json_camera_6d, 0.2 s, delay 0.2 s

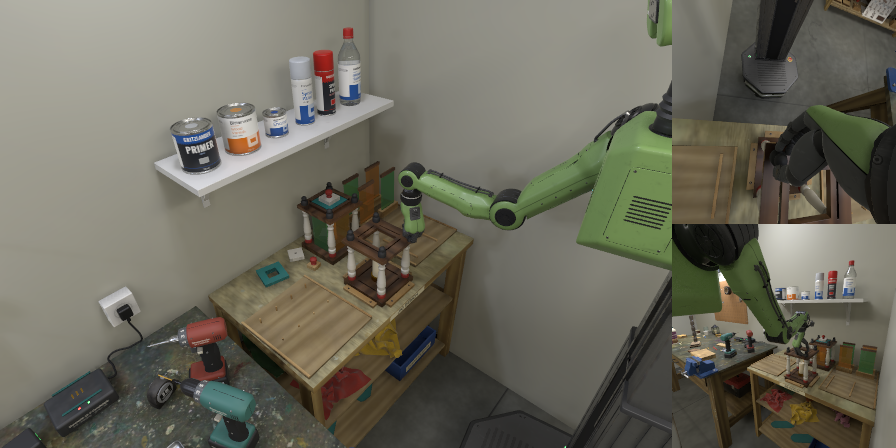R 242 21 1374, -13 36 92, 26 91 -32, 21, tips 14 27 124, 24 62 125, 6 66 125, -10 41 61. Base. Camera 1067, -5 -81 -58
{"arm": {"position": [0.242, 0.021, 1.374], "rotation": [0.958, -0.197, 0.210, 0.257, 0.912, -0.318], "gripper": 0.021, "thumb": [0.014, 0.027, 0.124], "index": [0.024, 0.062, 0.125], "middle": [0.006, 0.066, 0.125], "ring": [-0.010, 0.041, 0.061]}, "base": [0.000, 0.000, 0.000]}

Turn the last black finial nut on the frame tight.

{"arm": {"position": [0.238, 0.021, 1.375], "rotation": [0.797, 0.321, -0.511, -0.465, 0.866, -0.182], "gripper": 0.007, "thumb": [0.018, 0.045, 0.120], "index": [0.022, 0.055, 0.123], "middle": [0.005, 0.058, 0.122], "ring": [-0.010, 0.041, 0.058]}, "base": [0.000, 0.000, 0.000]}
